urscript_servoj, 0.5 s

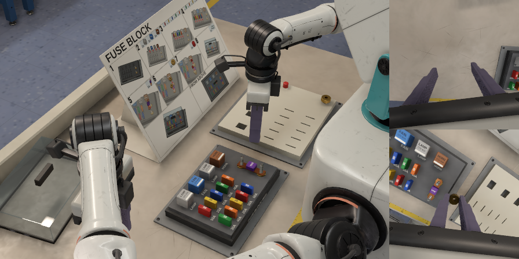R joints 87 37 -80 115 -89 99 48, 392 -130 81, 0 -1 -100, 50 -87 1, 23. L joints 135 67 -124 113 -72 91 60, 391 334 146, 0 0 -100, 32 -95 0, 80. Torso joints 301. Base. Camera -100 726 953, 46 -59 -66, -79 -62 0
servoj([1.5179, 0.6512, -1.3876, 2.0058, -1.5469, 1.7312, 0.8291]) # right
rq_move(209) # right
servoj([2.3590, 1.1669, -2.1693, 1.9785, -1.2499, 1.5888, 1.0472]) # left
rq_move(95) # left
set_torso([0.301])
set_base([0.000, 0.000, 0.0000])

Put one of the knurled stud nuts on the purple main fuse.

servoj([1.5165, 0.4883, -1.4044, 1.9395, -1.5681, 1.7188, 0.9229]) # right
rq_move(255) # right
servoj([2.3590, 1.1679, -2.1691, 1.9783, -1.2493, 1.5884, 1.0465]) # left
set_base([0.000, 0.000, -0.0001])
